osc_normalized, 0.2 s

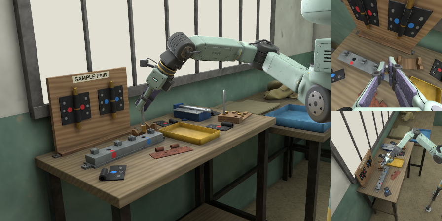R 680 370 144, 48 37 -79, 63 -78 2, 8. Base. Camera -300 841 390, 84 -49 -24, -51 -86 -4

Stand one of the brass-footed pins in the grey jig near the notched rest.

[0.001, 0.033, -0.020, 0.002, -0.011, 0.017, 1.00, 0.000, 0.000, 0.000]
